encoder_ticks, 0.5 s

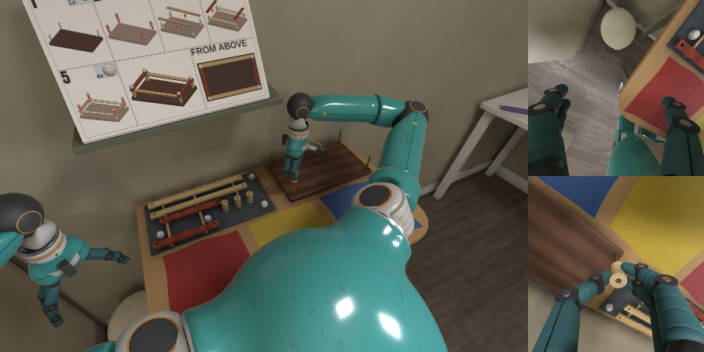R joints 92 90 -48 126 -75 95 121, 407 -265 128, -1 3 -100, -51 86 3, 10, tips 0 -14 146, 12 15 147, -12 12 146. L joints 104 114 -54 134 -61 94 -20, 332 329 184, 0 -1 -100, 34 -94 1, 126, tips 0 75 145, 12 -74 147, -12 -74 147. Torso joints 379. Base. Camera -74 147 719, 61 -38 -69, -55 -84 -3
3099,3070,1504,3480,1196,3132,3420,10,0,-14,146,12,15,147,-12,12,146,3231,3346,1430,3576,1349,3115,1817,126,0,75,145,12,-74,147,-12,-74,147,379,0,0,2048

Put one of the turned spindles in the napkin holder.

3098,3064,1498,3495,1173,3136,3436,0,0,-7,143,12,7,144,-12,9,145,3231,3346,1430,3575,1348,3115,1817,126,0,75,145,12,-74,147,-12,-74,147,379,0,0,2048
